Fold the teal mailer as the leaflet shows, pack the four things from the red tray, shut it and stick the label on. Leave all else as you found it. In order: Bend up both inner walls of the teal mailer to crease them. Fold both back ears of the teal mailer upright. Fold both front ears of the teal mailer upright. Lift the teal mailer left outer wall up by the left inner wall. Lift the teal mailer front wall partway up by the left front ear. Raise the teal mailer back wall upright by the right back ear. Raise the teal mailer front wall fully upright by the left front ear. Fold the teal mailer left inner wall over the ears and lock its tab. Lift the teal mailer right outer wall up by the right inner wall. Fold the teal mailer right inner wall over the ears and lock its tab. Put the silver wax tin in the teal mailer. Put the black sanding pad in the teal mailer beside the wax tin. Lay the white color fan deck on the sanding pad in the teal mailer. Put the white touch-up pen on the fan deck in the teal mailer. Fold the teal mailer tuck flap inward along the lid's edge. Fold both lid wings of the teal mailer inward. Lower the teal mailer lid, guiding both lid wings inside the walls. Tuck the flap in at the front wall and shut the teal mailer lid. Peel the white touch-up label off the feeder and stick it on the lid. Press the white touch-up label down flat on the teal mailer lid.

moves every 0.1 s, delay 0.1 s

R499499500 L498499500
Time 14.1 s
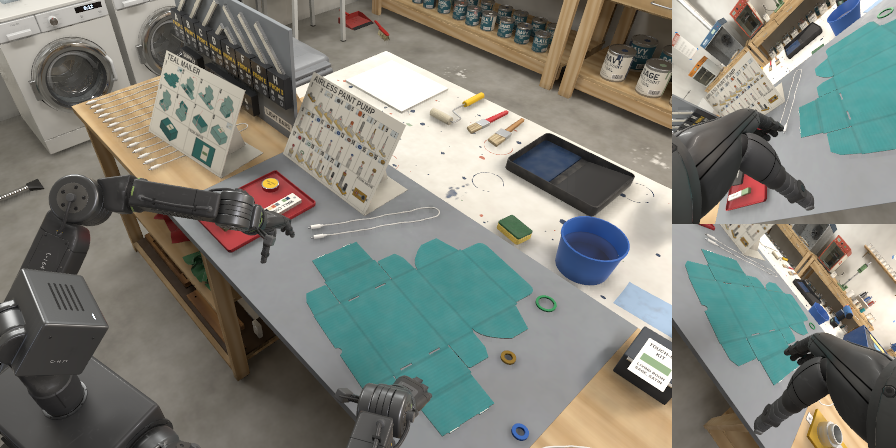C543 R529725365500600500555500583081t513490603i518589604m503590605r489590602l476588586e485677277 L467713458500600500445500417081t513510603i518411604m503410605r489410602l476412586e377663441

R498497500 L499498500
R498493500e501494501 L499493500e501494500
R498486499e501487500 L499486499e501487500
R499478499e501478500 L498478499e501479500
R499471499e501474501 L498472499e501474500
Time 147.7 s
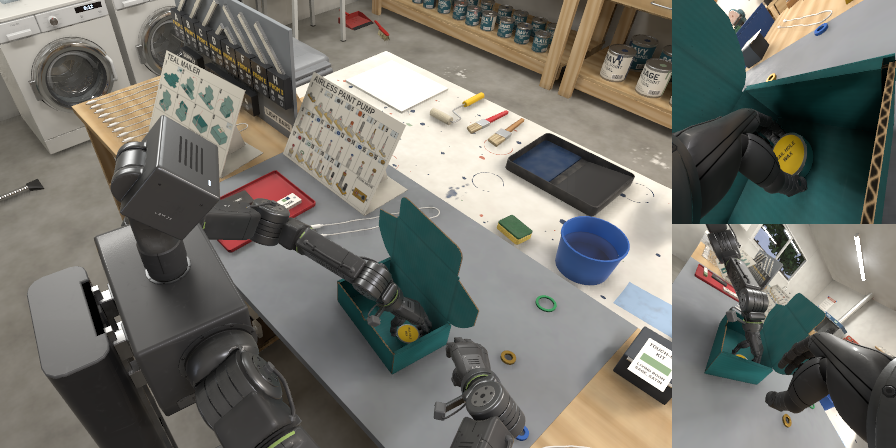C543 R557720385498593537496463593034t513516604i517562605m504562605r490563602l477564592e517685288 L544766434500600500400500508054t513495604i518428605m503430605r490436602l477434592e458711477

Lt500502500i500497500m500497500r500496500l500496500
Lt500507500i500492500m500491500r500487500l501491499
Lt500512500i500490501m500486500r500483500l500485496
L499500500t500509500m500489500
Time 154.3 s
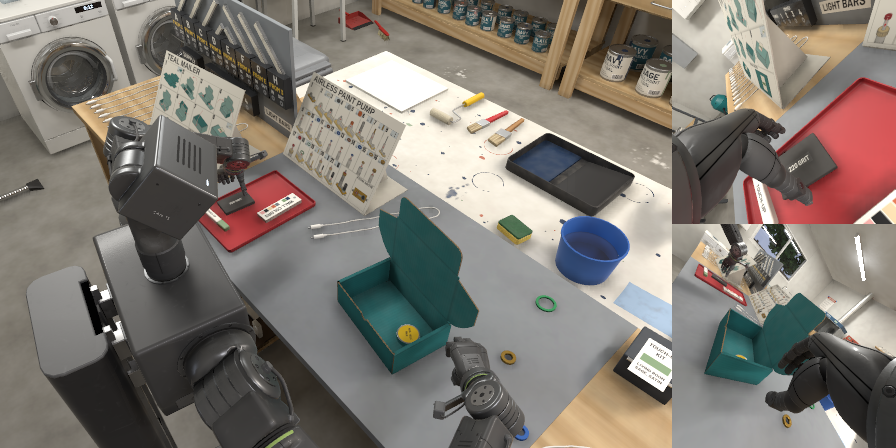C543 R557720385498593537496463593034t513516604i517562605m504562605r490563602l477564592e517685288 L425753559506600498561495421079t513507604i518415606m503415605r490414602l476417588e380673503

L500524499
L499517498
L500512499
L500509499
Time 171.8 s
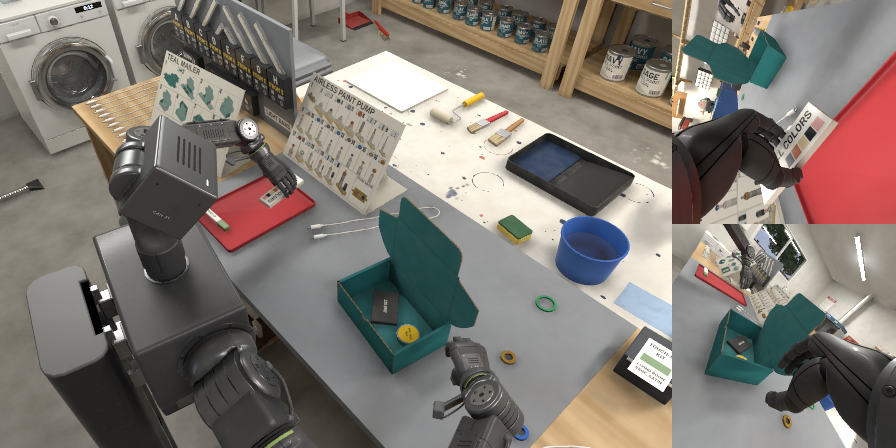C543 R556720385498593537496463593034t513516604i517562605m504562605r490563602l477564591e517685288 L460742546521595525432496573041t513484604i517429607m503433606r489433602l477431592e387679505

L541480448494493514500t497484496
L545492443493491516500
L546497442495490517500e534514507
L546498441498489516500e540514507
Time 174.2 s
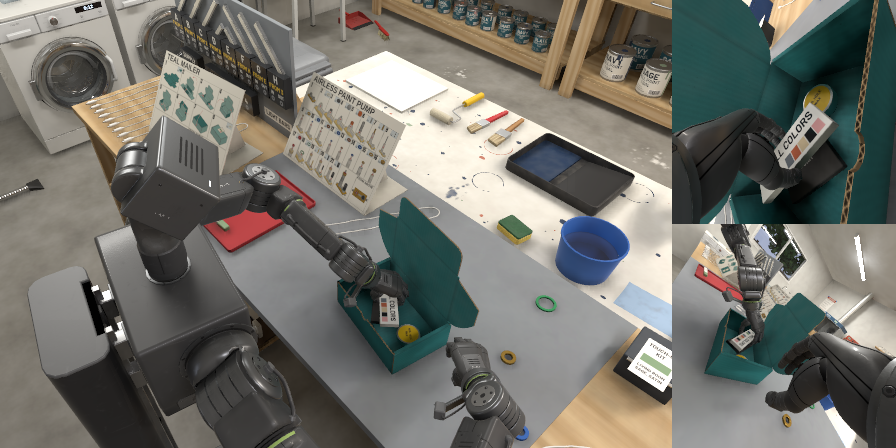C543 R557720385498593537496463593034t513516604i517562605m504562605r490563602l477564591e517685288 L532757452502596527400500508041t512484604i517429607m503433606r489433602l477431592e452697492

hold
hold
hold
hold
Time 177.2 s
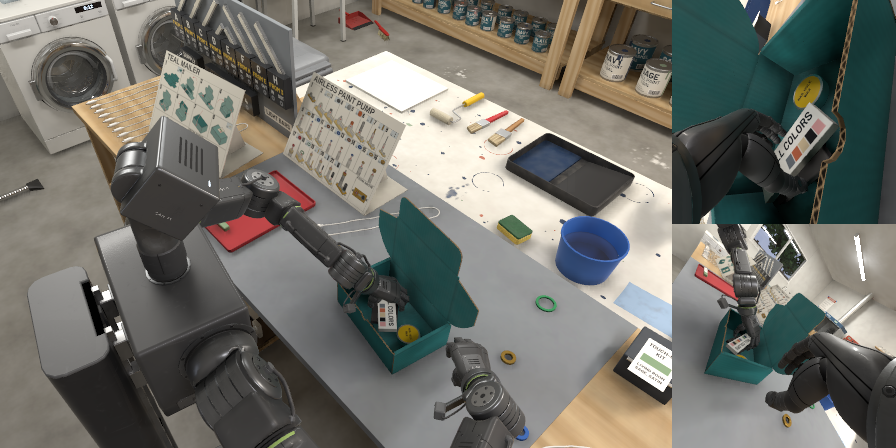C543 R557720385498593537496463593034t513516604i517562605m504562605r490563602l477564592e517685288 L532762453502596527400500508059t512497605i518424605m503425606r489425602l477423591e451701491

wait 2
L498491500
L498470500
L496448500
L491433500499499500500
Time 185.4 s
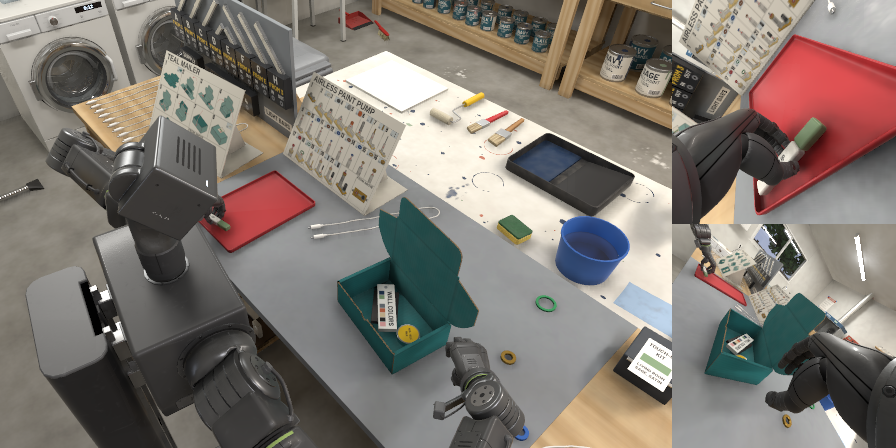C543 R557720385498593537496463593034t513516604i517562605m504562605r490563602l477564591e517685288 L409765538490599510431500428015t513476604i518448605m503448604r490450602l477451592e356668486

Ll500501500
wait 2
L501479498
L503456496
L508437493t501483495i499511496e492457486
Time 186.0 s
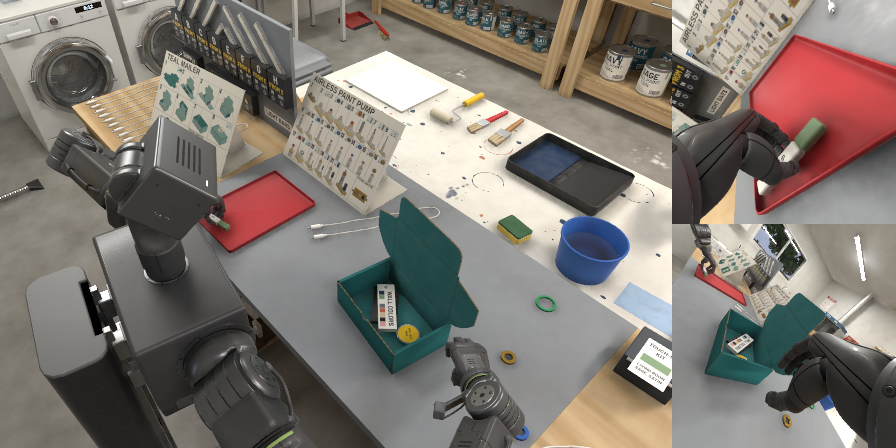C543 R557720385498593537496463593034t513516604i517562605m504562605r490563602l477564592e517685288 L409764538490599509431500428015t513476604i518448606m503449604r489450602l477452592e356667486

L515432488t501481494i499512496
L526437481498501499500t501480493i499513495
L535447475496503497500
L545464469493504496500
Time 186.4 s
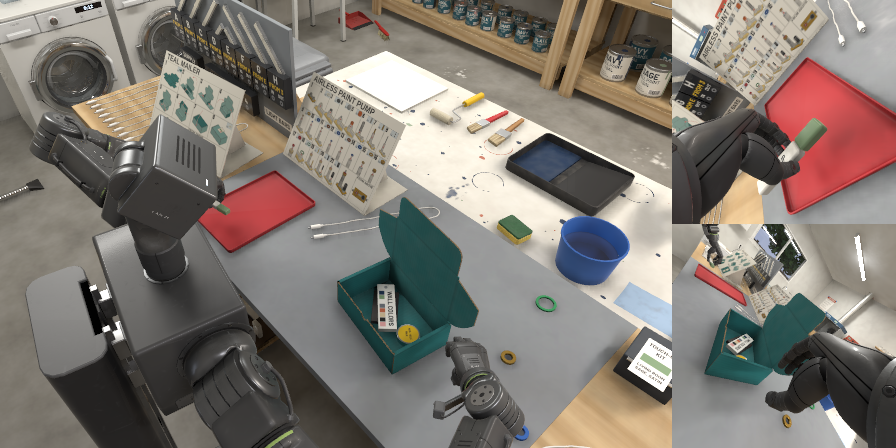C543 R556720385498593537496463593034t513516604i517562605m504562605r490563602l477564591e517685288 L413744535490599509431500427015t513476604i518448606m503449604r489450602l477452592e353654481

L552480464491506494500
L557492461489507493500
L558497460488508493500
L558499460488509494500
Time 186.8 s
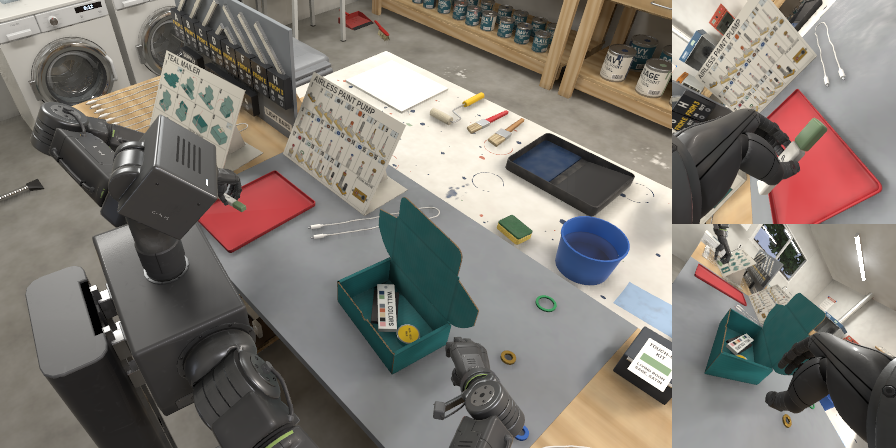C543 R557720385498593537496463593034t513516604i517562605m504562605r490563602l477564592e517685288 L429735524496600501427497431015t513476604i518449605m503449604r489450602l477452592e356650483

L558499460489510495500
L559500460490511495500
L559500459492513496500
L559499459494514498500
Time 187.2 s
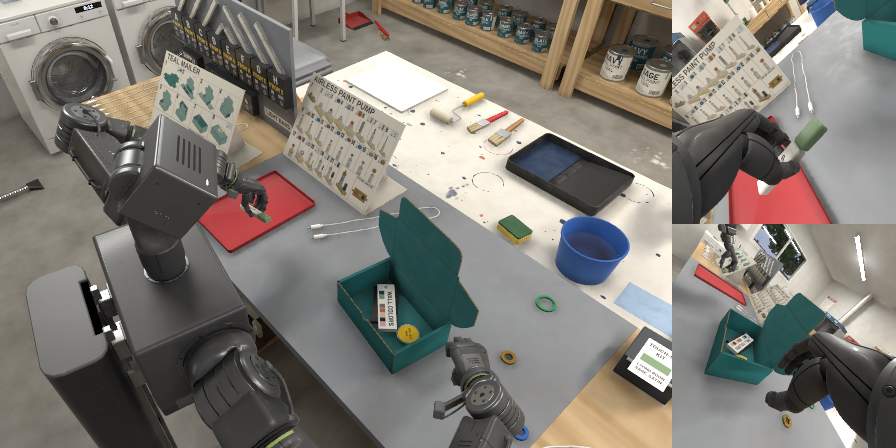C543 R557720385498593537496463593034t513516604i517562605m504562605r490563602l477564592e517685288 L448735511501599489420494440015t513476604i518449605m503449604r489450602l477452592e363656491

L559499459496516499500
L559499459499517500500t501483495i499511496m501504499
L559499459501518500500t500487496i499510497m501503499r500502499
L558499458503519500500
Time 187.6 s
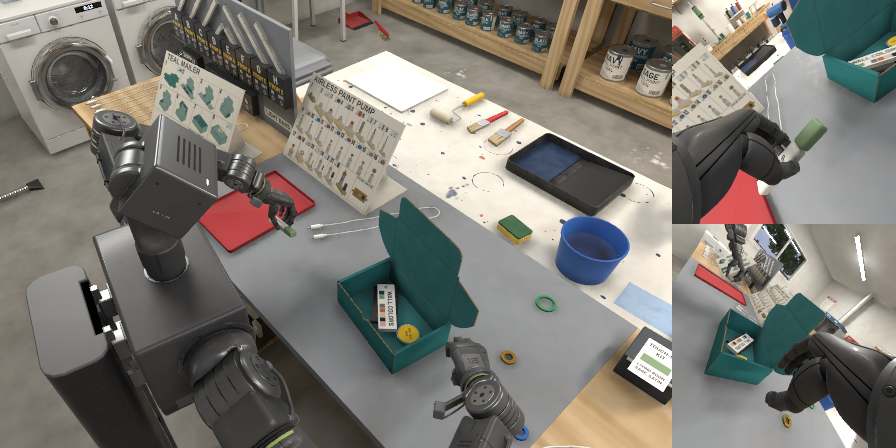C543 R557720385498593537496463593034t513516604i517562605m504562605r490563602l477564592e517685288 L468736498500599483411492455015t513476604i518449605m503449605r489450602l477452592e375667501

L558499456505519499500
L557499455506519499500t501486496e566533513
L557499455507518499500
L557498455508518499500t501485496
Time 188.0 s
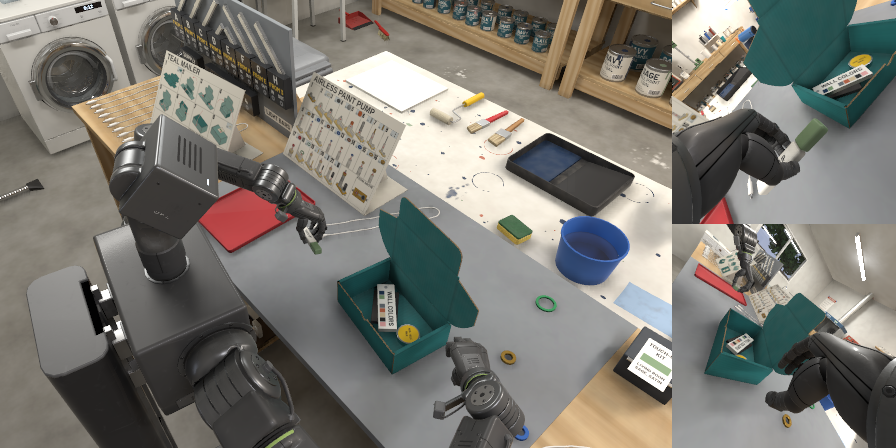C543 R557720385498593537496463593034t513516604i517562605m504562605r490563602l477564592e517685288 L487736485496599488404493474015t513477604i518449606m504449605r489450602l477452592e394679507

L556498454509517498500t501482495i499511496
L556498453510515498500t501480494i499512496m500504499
L555499453510513497500t501480493i499513495m500504498
L555500453510512497500e573514480
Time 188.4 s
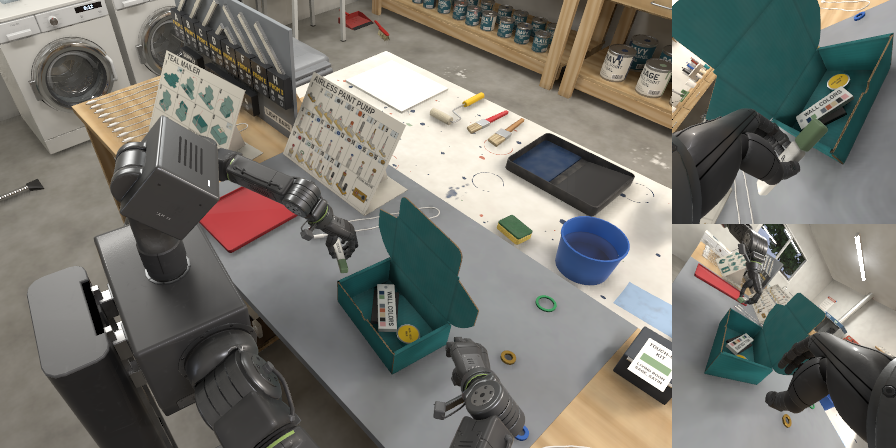C543 R557720385498593537496463593034t513516604i517562605m504562605r490563602l477564592e517685288 L506735471496600498400495492015t513476604i518449606m504449605r489450602l477452592e418688507

L554503455510510496500e569511475
L549516462509508497500
L542531471508506497500
L528549484
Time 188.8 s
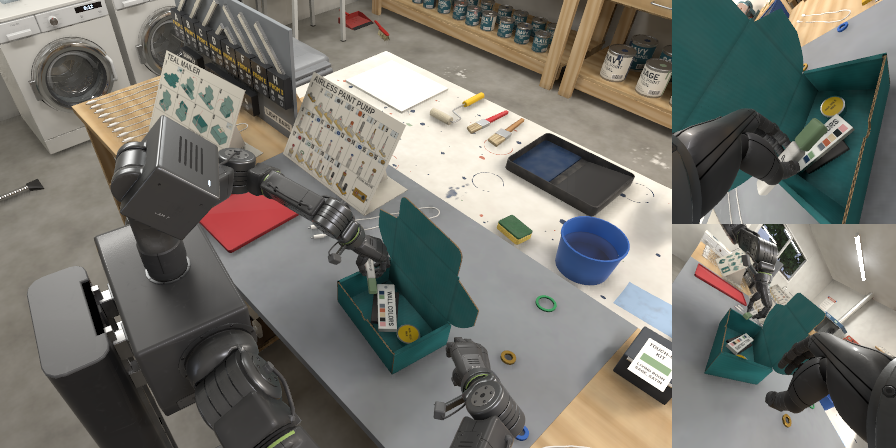C543 R557720385498593537496463593034t513516604i517562605m504562605r490563602l477564592e517685288 L524737457499600509400498504015t513476604i518449606m504449604r489450602l477452592e441692500

L516559494
L506554500
L500542502
L498525502
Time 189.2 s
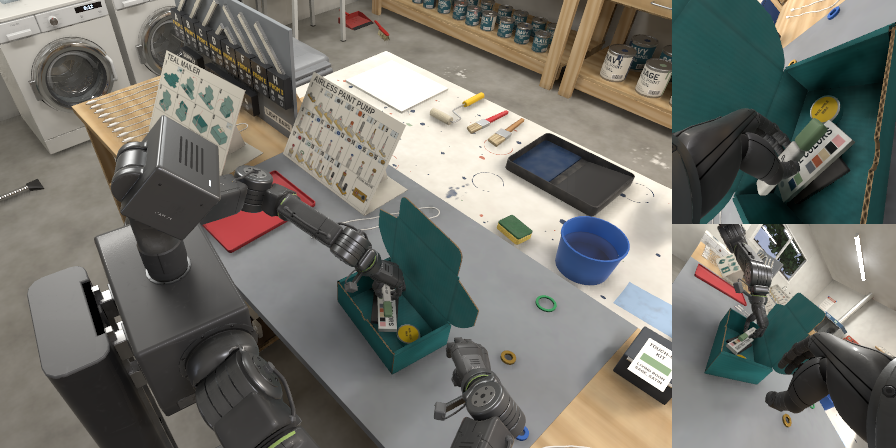C543 R557720385498593537496463593034t513516604i517562605m504562605r490563602l477564591e517684288 L532755453500599514400499507015t513476604i518449606m504449604r489450602l477452592e447702492

hold
Lt500487496i499510496m500503499
hold
hold
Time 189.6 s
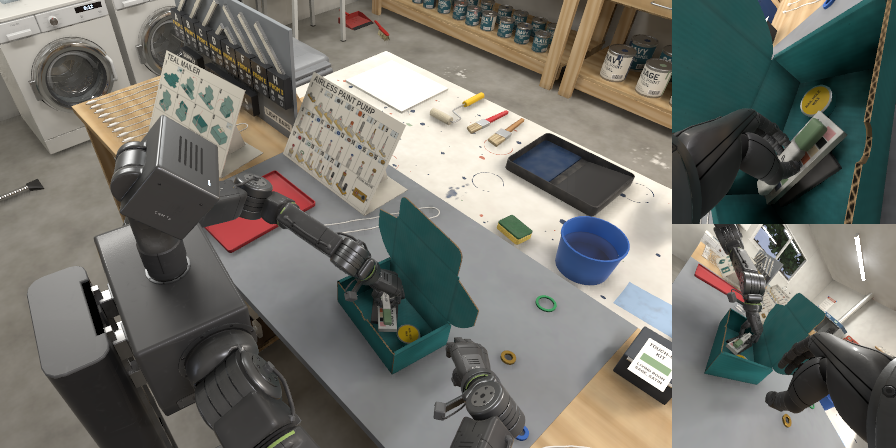C543 R557720385498593537496463593034t513516604i517562605m504562605r490563602l477564592e517684288 L532759453501599514400500507015t513476604i518449605m504449604r489450602l477452592e447703492

Lt501486496i500509497
hold
L498500502
hold
hold
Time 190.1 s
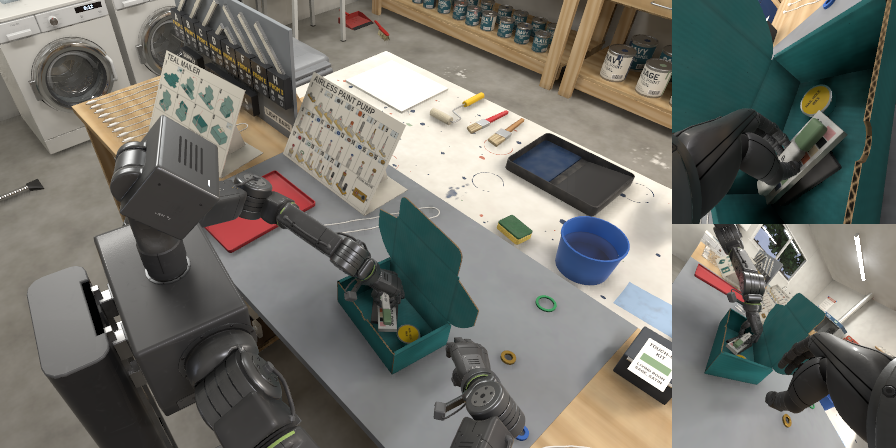C543 R557720385498593537496463593034t513516604i517562605m504562605r490563602l477564591e517685288 L532759453501599514400500507015t513477604i518449605m504449605r489450602l477452592e447703492

L498500501
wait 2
Lt500493499i500505499m500501500r500501500
Lt500501500i500501500m500501500r500501500
Li500499500m500499500r500499500l500499500
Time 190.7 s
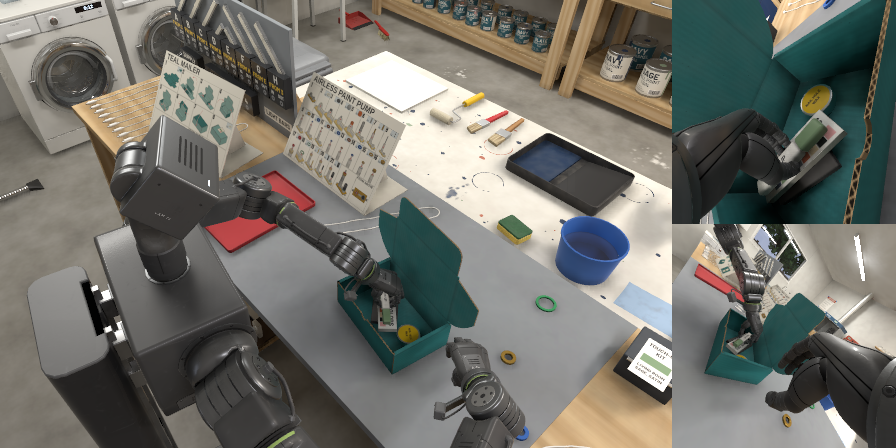C543 R557720385498593537496463593034t513516604i517562605m504562605r490563602l477564592e517685288 L532759453501599514400500507016t513477605i518449605m504449605r489450602l477452592e446703492

Lt500501500i500498500m500498500r500498500l500498500
Lt500501500i500497500m500497500r500497500l500497500
Lt500502500i500496500m500497500r500496500l500496500
Lt500508500i500487500m500491500r500489500l500491500
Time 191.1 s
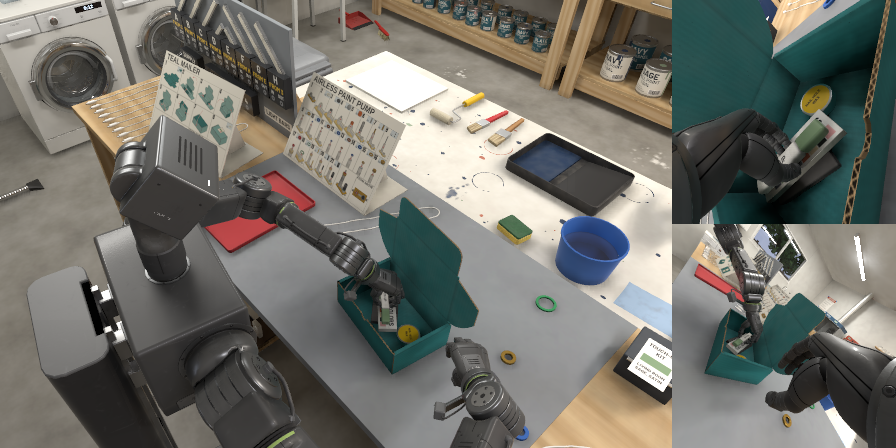C543 R557720385498593537496463593034t513516604i517562605m504562605r490563602l477564592e517685288 L532759453501599514400500507020t513480605i518447605m504446605r489447602l477450592e446703492

Lt500508500i500483500m500489501r500488500l500487501
Lt500506500i500483500r500490500
Li499488499m500495500l500490499
Li500499500l500494499
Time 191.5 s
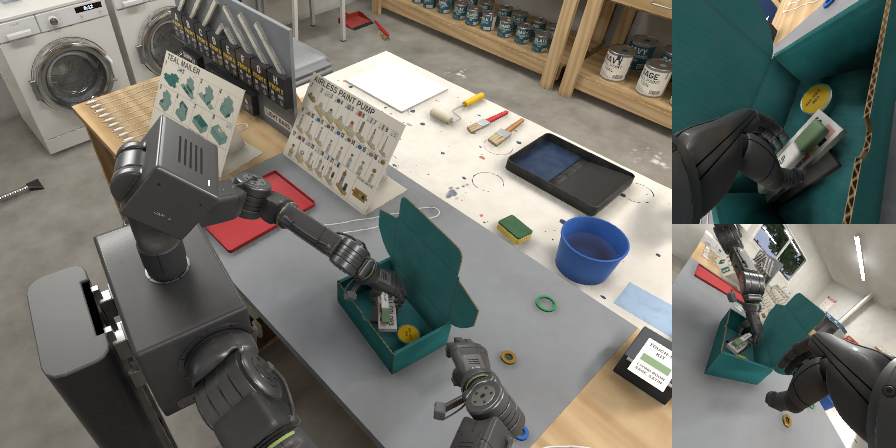C543 R557720385498593537496463593034t513516604i517562605m504562605r490563602l477564592e517685288 L532759454501599514400500507043t513487605i518429605m504435606r489435602l477436593e446703492

Li500505501
Lt500499500i500506501
Li500504500
R498493507501504502500 L498487500
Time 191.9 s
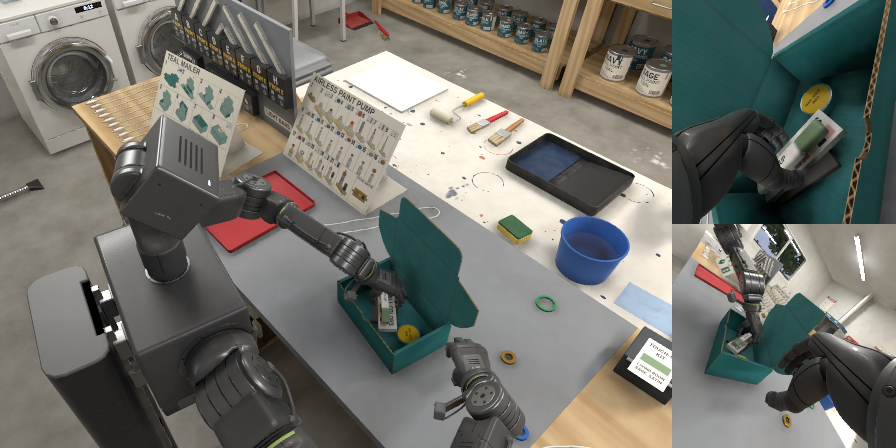C543 R557720385498593537496463593034t513516604i517562605m504562605r490563602l477564592e517685288 L532759453501599514400500507040t513487605i517434606m504435605r489434602l477432592e446703492

R497481519503511505500 L497465500e502482509
R496469530504517509500 L495444500500502499500e502472514
R495462537505520511500 L493433502499504499500
R495460539505522511500 L489441505499509498500
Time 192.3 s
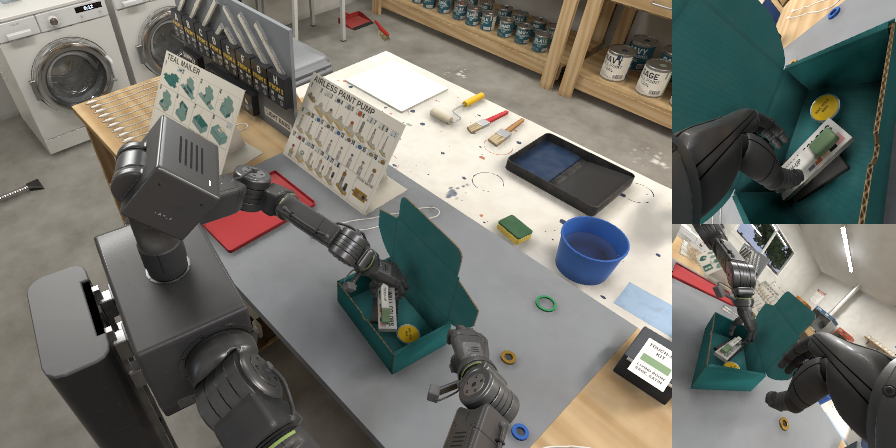C543 R556714391497592540509461591034t513516604i517562605m504562605r490563602l477564592e518684289 L531748453501599514400500508040t513487605i518434605m504434605r489434602l477432592e447699494

R495459540506522511500 L485461510498515497500
R495459540506522512500 L482482513497521496500
R494459540506522512500 L481495516497524495500
R495460543506523512500 L480500517497525494500
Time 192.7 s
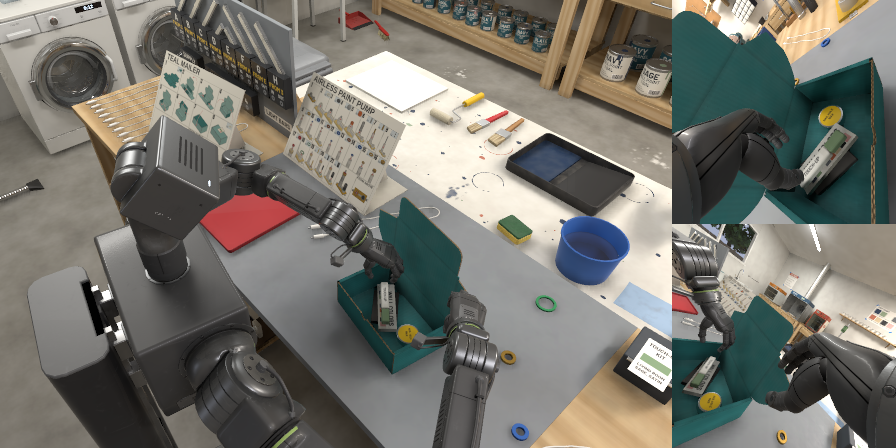C543 R555701404495589546536459584034t513516604i517562605m504562605r490563602l477564592e523685294 L527736456507599511403504525040t513487605i518434605m504434605r489434602l477432592e441692500

R495462549506523511500 L480502517497525494500
R495467556506522511500 L480502517496525495500
R495474563506521510500 L481502517496525495500
R495482569505519509500 L481502518496525495500
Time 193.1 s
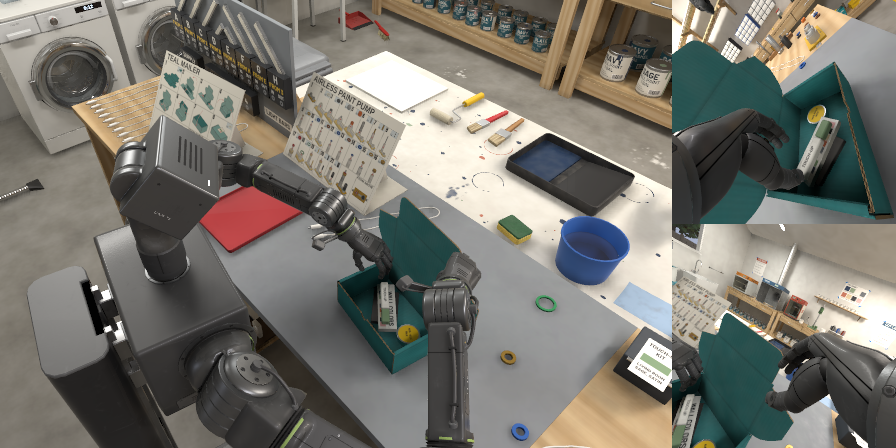C543 R554690420496586551560461570034t513516604i517562605m504562605r490563602l477564592e531689309 L521737461515599505414510550040t513487605i518434605m504434605r489434602l477432592e430689505

R495487572505517508500e518510584 L481502518497524494500
R494490573504516508500 L482507517497524494500
R493491573504515507500 L483515516497523494500
R494493561503512506500 L486531511497519496500
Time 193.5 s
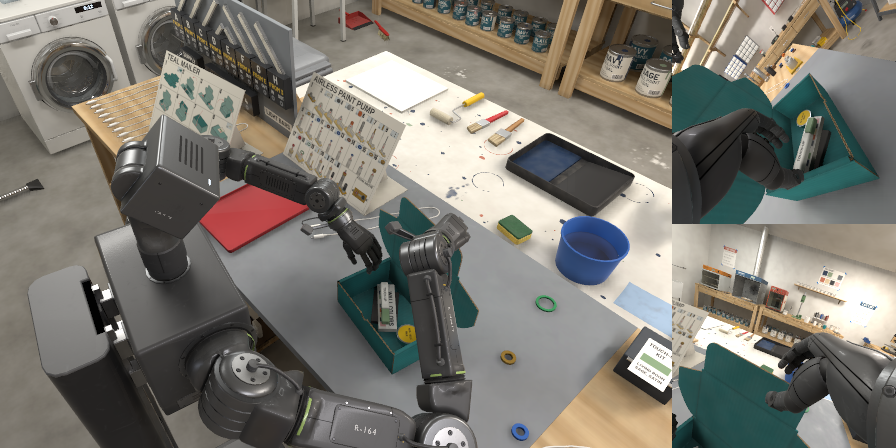C543 R552685443498583556575464555034t513516604i517562605m504562605r490563602l477564591e538693335 L515738467521598496432517571040t513487605i518434605m504434605r489434602l477432592e422687507

R495496539 L491548507498513497500e501524492
R498499517501504502500 L495550502
L498535499
L499516497
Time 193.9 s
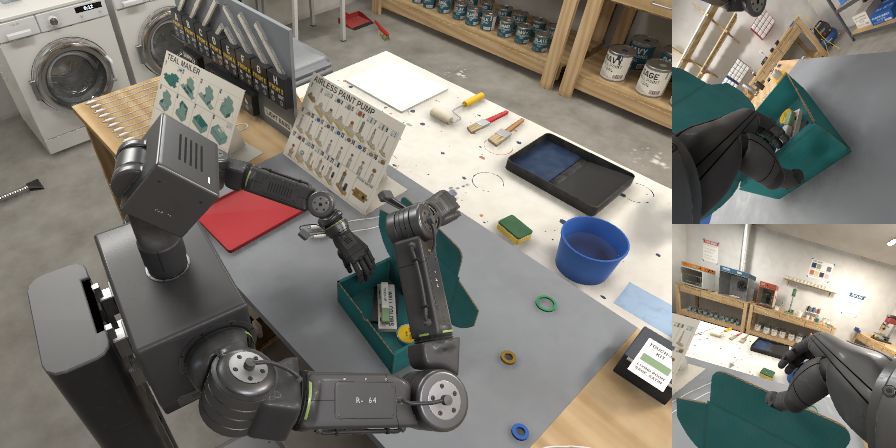C543 R551684456499582558581467548034t513516604i517562605m504562605r490563602l477564591e537693352 L513752470523597490443521579040t513487605i518434605m504434605r489434602l477432592e421693505

R499500498
hold
hold
hold
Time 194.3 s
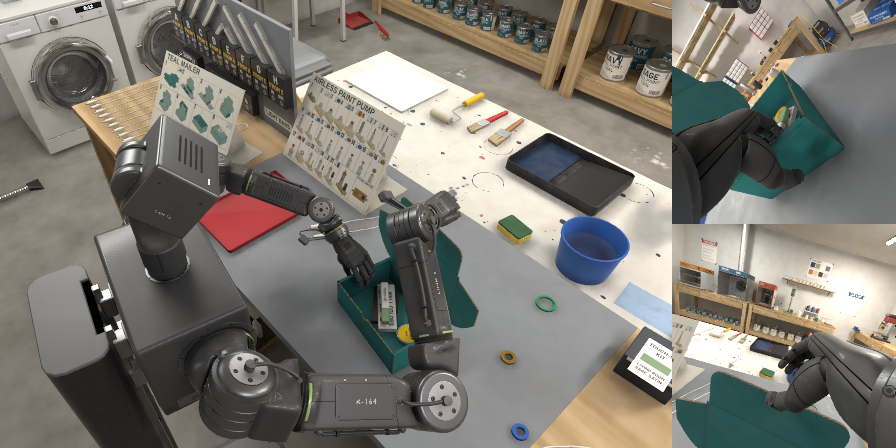C543 R551684456500581558581467547034t513516604i517562605m504562605r490563602l477564591e537693353 L513755469523597491443521580040t513487605i518434605m504434605r489434602l477432592e421695504

hold
L500499498
L501498497
hold
hold
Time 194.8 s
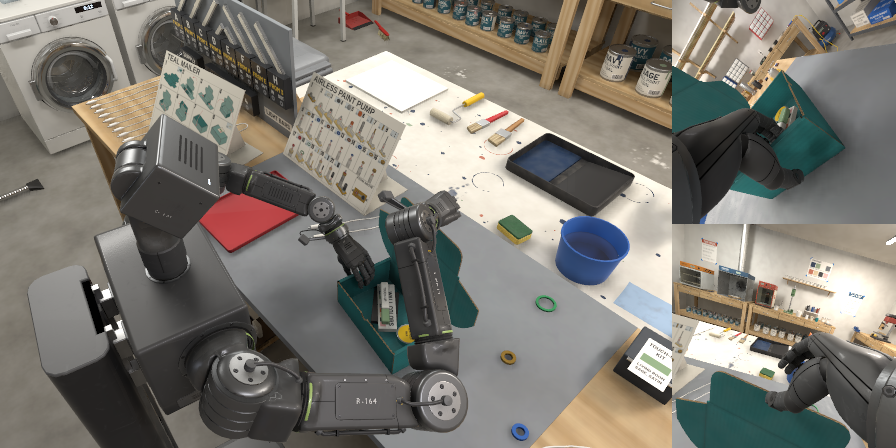C543 R551684456499581558581467548034t513516604i517562605m504562605r490563602l477564591e537693353 L513755469523597491443521580040t513487605i518434605m504434605r489434602l477432592e422695504

hold
R500508498500500499500t500501500m500499500r500499500l500498500 Lt499499500i500501500m500501500r500501500l500501500
R499517498t500505500i500496500m500495500r500495500l500494500 Lt499495500i500505500m500505500r500505500l500504500
R499524498
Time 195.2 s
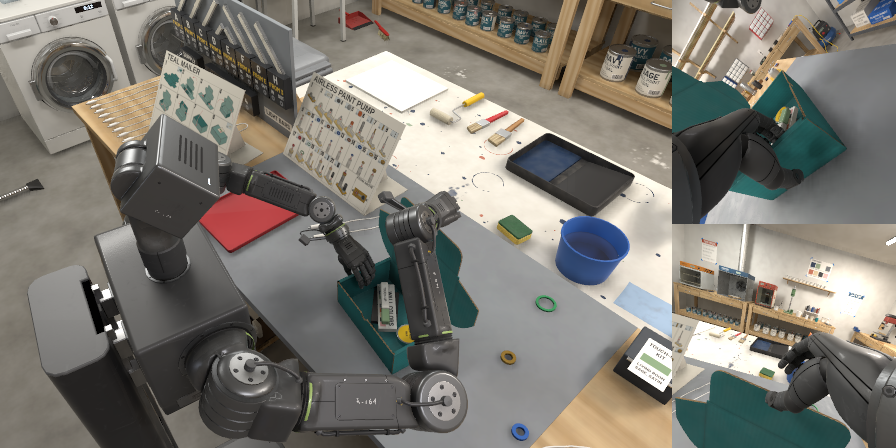C543 R551686456500582558581466547032t513517604i517562605m504561605r490561602l477562592e537694352 L513754469523597491443521580037t512485605i518436605m504436605r489436602l477434592e422695504

R499526498t500505500i500496500m500495500r500495500l500495500 L500499498t500495500i500505500m500505500r500505500l500505500
R499527498t500504500i500496500m500495500r500495500l500495500 Lt500495500i500505500m500505500r500505500l500505500
R499525498t500504500i500496500m500495500r500495500l500495500 L501499498t500495500i500505500m500505500r500505500l500505500
R499518498t500504500i500496500m500495500r500495500l500495500 Lt500495500i500505500m500505500r500505500l500505500
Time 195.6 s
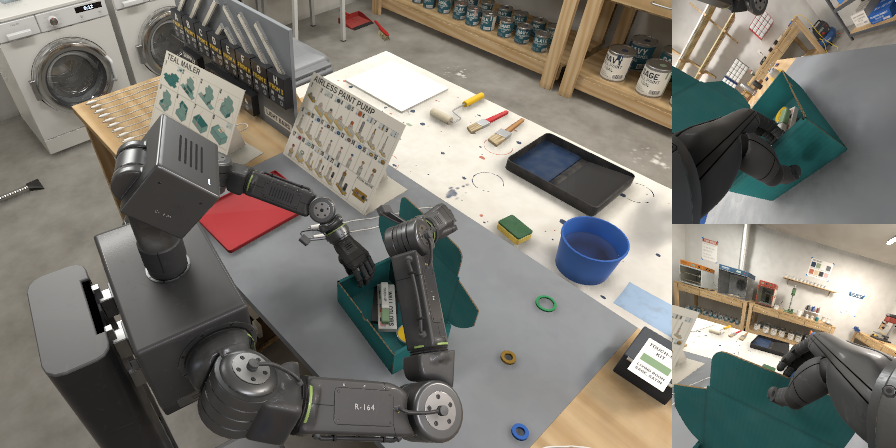C543 R551694456500582558581466548021t513522604i517557605m504555605r490555602l476556592e536698351 L513754469523597491443521580026t512480605i518442605m504442605r489441602l477439592e422695504

R499509499501499500500t500504500i500496500m500495500r500495500l500495500 Lt500495500i500505500m500505500r500505500l500505500
Rt500504500i500496500m500495500r500495500l500495500 Lt500495500i500505500m500505500r500505500l500505500
Rt500504500i500495500m500495500r500495500l501495500 Lt500495500i500505500m500505500r500505500l500505500
Rt500505500i500495500m500495500r500494500l501495500 Lt500495500i500505500m500505500r500505500l500505500
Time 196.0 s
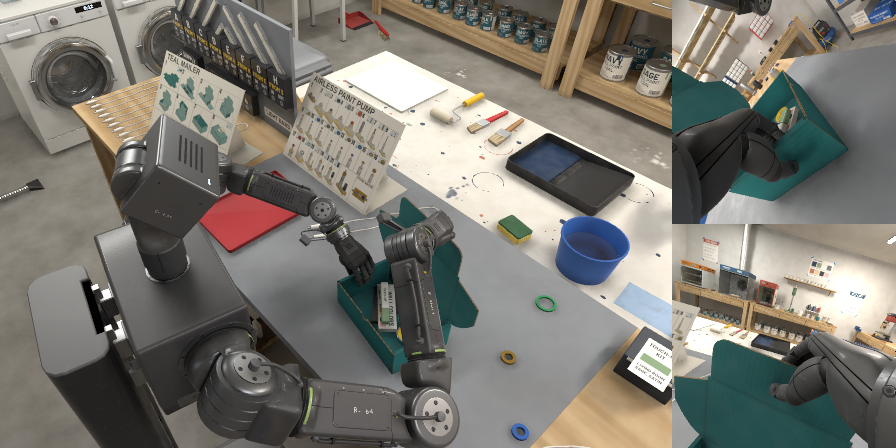C543 R551697456500581558581466548011t513527605i517552605m504549605r490549602l476550592e535701349 L513754468523597491443521580014t512474605i518448605m504448605r489448602l477445592e422695504

Rt500505500i500495500m500495500r500494500l500495500 Lt500495500i500505500m500505500r500503500l501500500
Rt499505500i500495500m500495500l500496500 L499500499500499500500t500499500i500505500m500505500r500499500
Rt499505500i500495500 Li500505500m499500500l500499500
Rt500501500m500499500r500498500l500498500 Lt500497499m500501499r501501500l500501500
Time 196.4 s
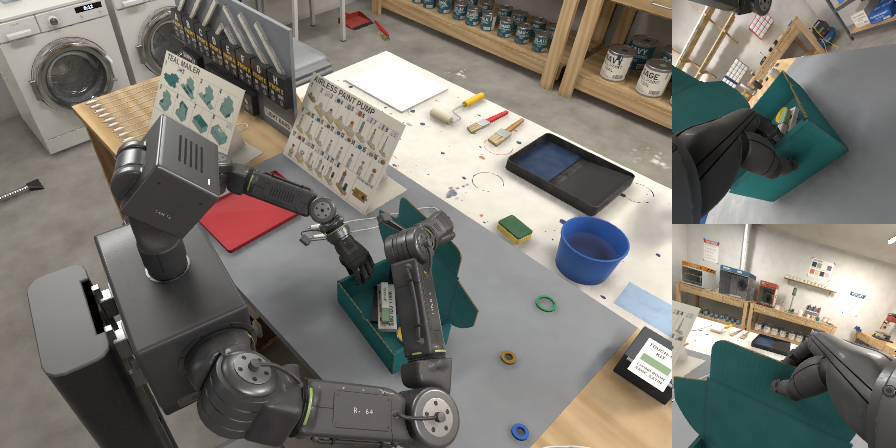C543 R551697456500581558581466548001t513532605i517546606m504544606r490543602l477544592e535701349 L513754468523597491443521579008t512473605i518453606m503452606r489448602l477446592e422695504

R500500499t502514494i500493497m500496497r500497500l500497500 L499500500t502482494i500507497m500505498r501502499
Rt503527486i499486493m500492495 Lt504470487i499513493m501509496r501504499l500502499
Rt505535479i499482490m501490494 Lt506462479i498518490m501511494r500505498l500503499
Rt504533480r501493497l501498499 Lt505464480m501512494
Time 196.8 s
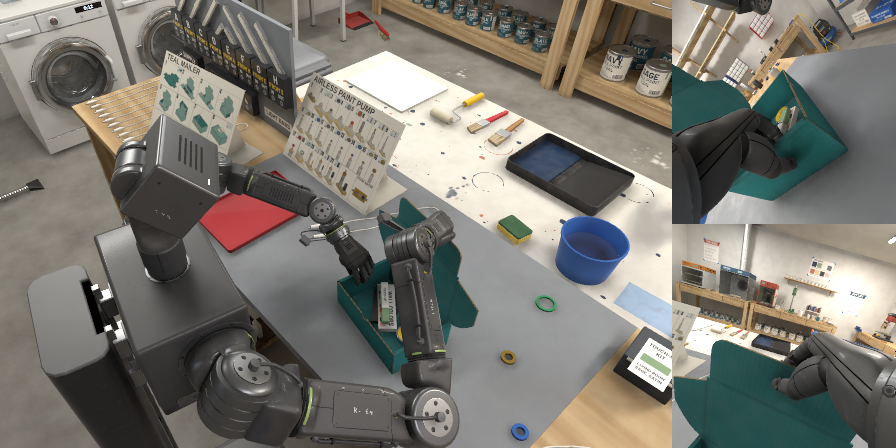C543 R551697456499581558581466548000t513534604i517545605m503543605r489542603l476542592e535701349 L513755468523597491443521579005t512470605i518454605m504452606r490449602l477446592e422695504

Rr501493496
R499498498m498489494
Rr502494497 Lr501505498
hold
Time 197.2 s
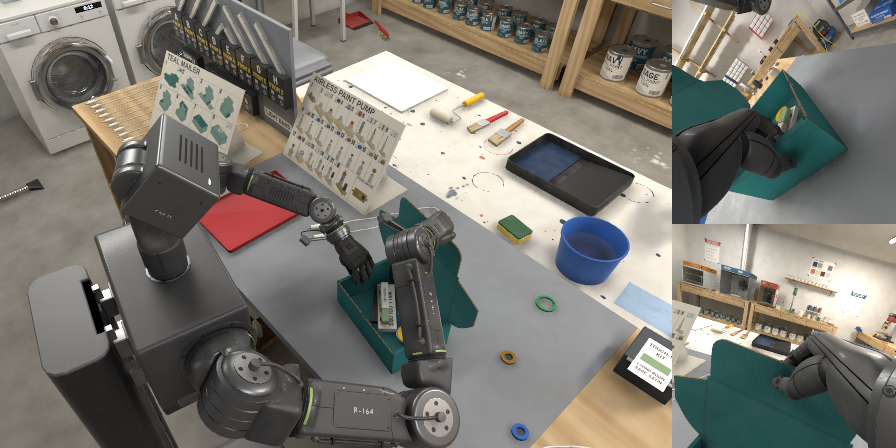C543 R551697456499581558581466549000t514534604i517545605m504543605r489540602l476542592e535701349 L513755469523597491443521579004t512470605i519454605m505452605r489449602l477446592e422695504

Ri500482491m502491495l502499500
hold
hold
hold
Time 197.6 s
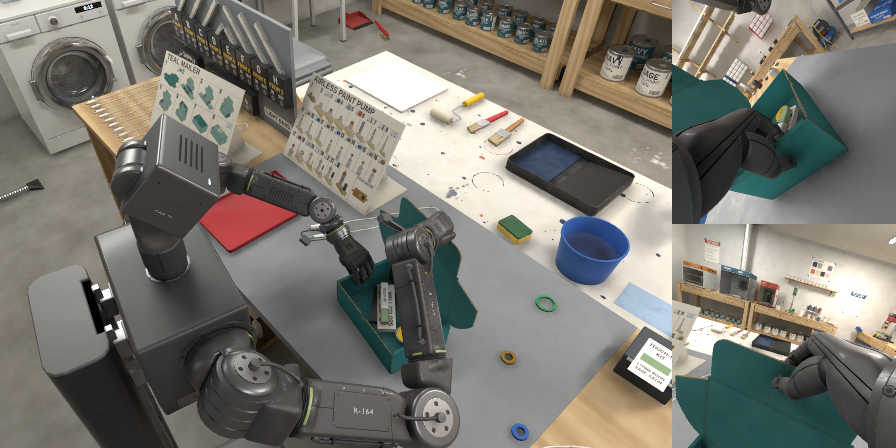C543 R551697456499581558581466548000t514535604i516545605m505543605r490541603l477542592e535701349 L513755469523597491443521580004t512470605i519454605m506452605r490449602l477446592e422695504

R496499497502501496500 L499501499t506465480i497518490
R492500494505501492500 L499502499
R486503491508501486500t503532481m499490494l500498499e493515485
R482505488510501483500
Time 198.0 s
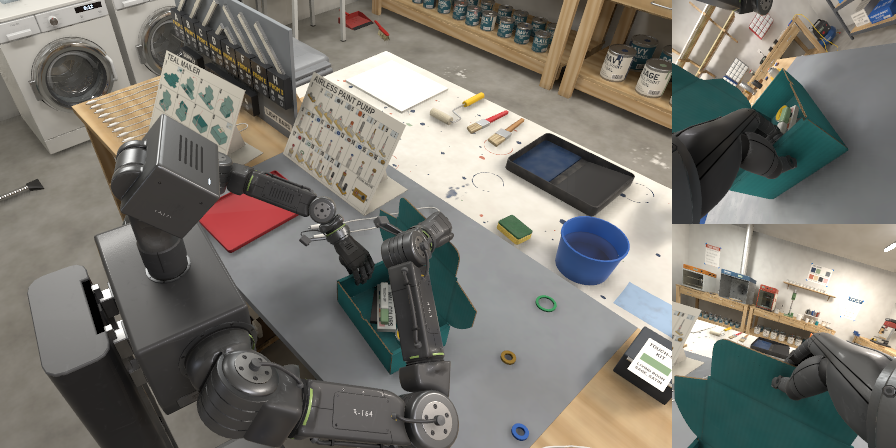C543 R550697455504580561579461547000t514535604i516545605m505543605r490540603l477542592e534702348 L513755469523597491443521580004t512470604i518454605m506452605r490449602l477446592e422695504

R482507489510501482500
R484509491509501485500
R488510493508501487500
R490512494508501488500
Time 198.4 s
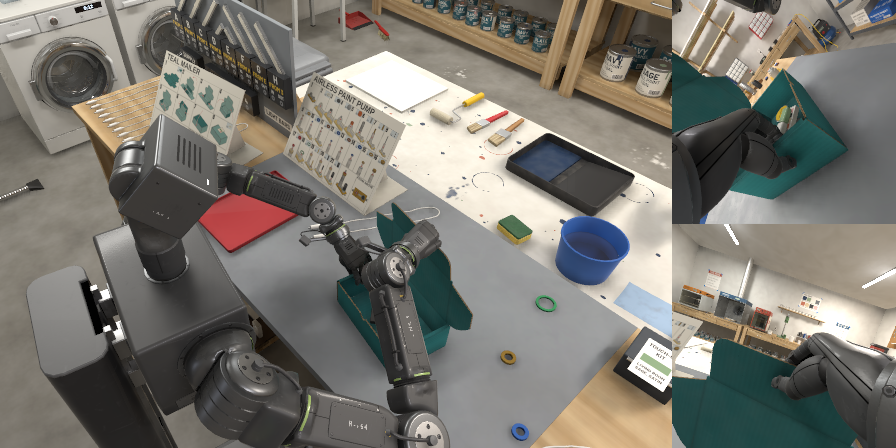C543 R545698452518571569570442542000t514535604i516545605m505543605r490540603l477541591e531708342 L513755468523597491443521580004t512470604i517454605m506452605r490449602l477446592e422695504

R491514495507501489500 L500502499
R493516496507501489500 Lt508466481l501504499
R494518497507501489500
R495521497508501489500
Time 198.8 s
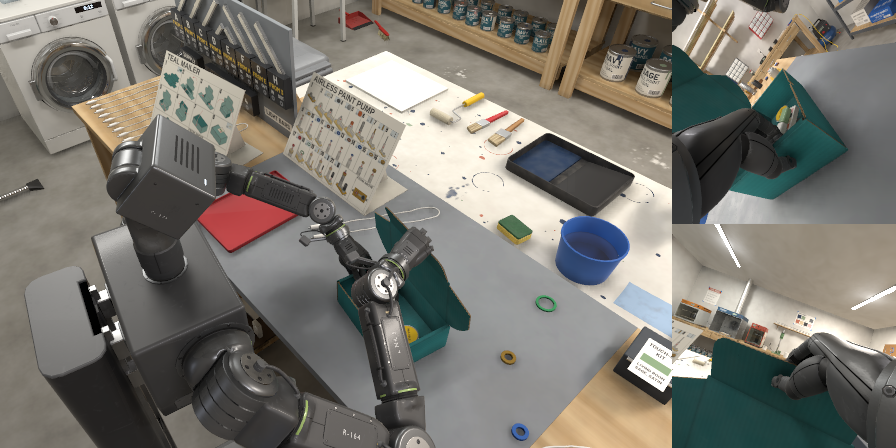C543 R542699450527562574560429537000t515535603i516545605m505543605r490541603l477541592e527714339 L513755468523597492443521580004t512470604i517454605m506452605r490449602l477446592e423695504

R496525497509501487500e473530490
R496530498511501484500e465535491
R497534499512501482500e457539493 Li499518491l501503500
R499536500513501481500e449541498
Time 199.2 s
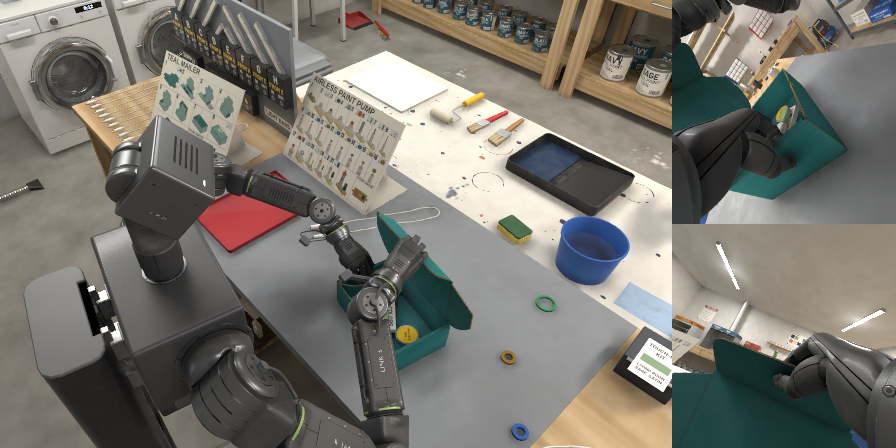C543 R540704449536548580547416529000t515536603i516546605m505546606r489545604l476544593e520721335 L513755468523597491443521580004t512470604i517454605m506452605r490449602l477446592e423696504

R501534500512501482500e447539504
R502532501511501483500t504533480r502490495e455531507
R503531502509501486500e474517508
R504529503507500489500e493505506
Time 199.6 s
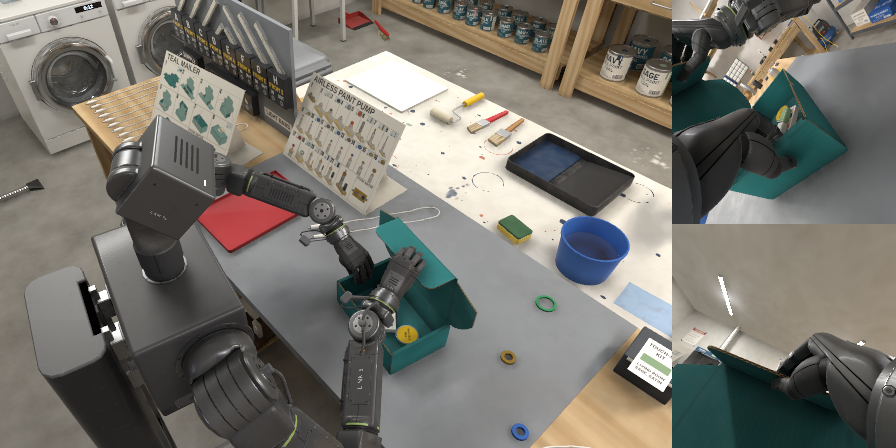C543 R540710449546526585525404516000t513534604i516544605m505546606r489548605l476547593e505733335 L513755468523597491443521580004t512470604i518454605m506452606r490449602l478446592e423696504

R504523503505499495500r501489495l501493498e502499503
R503518502502498500500
R503515502
hold
